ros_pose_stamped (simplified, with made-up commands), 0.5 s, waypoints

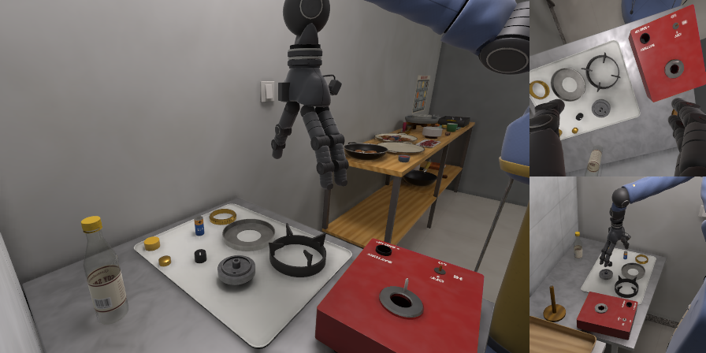R 680 -335 287, -1 0 -100, 10 100 0, 152, tips 0 -99 173, 15 97 174, -15 97 174. Base. Camera 1019 71 446, -50 -80 -33, -85 53 -1
pose: {position: {x: 0.6797, y: -0.3351, z: 0.2871}, orientation: {x: -0.049, y: -0.999, z: 0.002, w: 0.005}}
gripper: {position: 0.1523}
thumb: {thumb_x: 0.0000, thumb_y: -0.0987, thumb_z: 0.1727}
index: {index_x: 0.0152, index_y: 0.0973, index_z: 0.1738}
middle: {middle_x: -0.0152, middle_y: 0.0973, middle_z: 0.1738}
base: {forward: 0.0000, left: 0.0000, turn_left: 0.000}

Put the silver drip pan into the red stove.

pose: {position: {x: 0.6766, y: -0.4797, z: 0.1590}, orientation: {x: -0.090, y: -0.996, z: 0.001, w: 0.003}}
thumb: {thumb_x: 0.0000, thumb_y: -0.0992, thumb_z: 0.1726}
index: {index_x: 0.0152, index_y: 0.0980, index_z: 0.1736}
middle: {middle_x: -0.0152, middle_y: 0.0980, middle_z: 0.1736}
base: {forward: 0.0000, left: 0.0001, turn_left: 0.000}
